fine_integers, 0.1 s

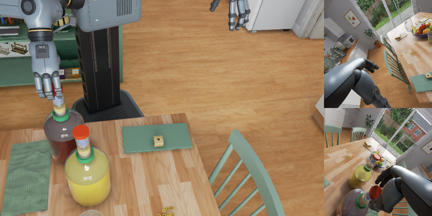R 519 -348 331, 0 0 -100, 96 -29 0, 46, tips 17 15 124, 26 77 125, 6 78 125, -15 73 121. L 565 198 473, 0 0 -100, -100 0 0, 96, tips 17 13 122, 29 -106 123, 6 -107 125, -18 -107 121. Camera 1181 -431 939, -55 39 -73, 49 87 9
51882,-34779,33132,-25242,-18696,33,4607,1741,1455,12384,2624,7664,12476,560,7758,12529,-1493,7320,12105,56535,19841,47332,22215,-22213,-6,9600,1685,1263,12196,2906,-10597,12349,560,-10690,12459,-1799,-10703,12099

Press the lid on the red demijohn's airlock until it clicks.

51875,-34788,33132,-25240,-18700,34,4558,1678,1584,12385,2591,7715,12474,560,7771,12428,-1544,7679,12100,56537,19847,47330,22215,-22215,-4,9600,1684,1263,12196,2906,-10597,12349,560,-10689,12459,-1799,-10703,12099
